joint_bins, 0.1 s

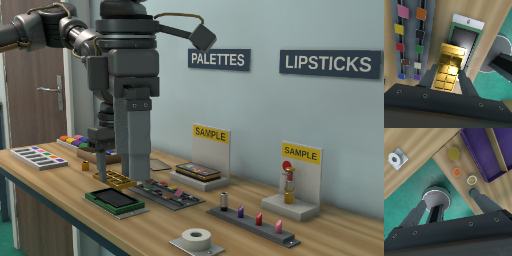R joints 140 38 -128 109 -75 34 153, 480 -323 1083, 0 0 -100, 0 -100 0, 110. L joints 109 26 -115 105 -70 12 -78, 516 204 903, 0 1 -100, -91 -41 0, 52. Torso joints 675. Camera 409 -807 1207, 28 94 -19, 96 -29 0

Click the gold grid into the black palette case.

128 127 128 128 128 128 128 255 125 125 128 127 129 125 131 98 128
